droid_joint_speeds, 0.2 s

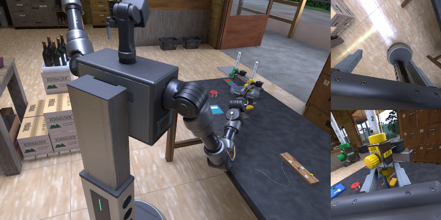R joints 17 21 -1 105 -2 -33 22, 692 -377 235, 100 -5 0, -5 -100 0, 41. L joints -25 144 33 95 -80 46 127, 475 419 435, 0 0 -100, 0 -100 0, 110. Torso joints 794. Base. Camera -572 -505 820, 74 39 -54, 50 -86 6

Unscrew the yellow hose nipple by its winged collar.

[0.05, 0.48, 0.11, -0.24, -0.96, 0.68, 0.80, 0.63, 0.00, 0.00, 0.00, 0.00, 0.00, 0.00, 0.00, 0.00, 0.000, 0.000, 0.000, 0.00]
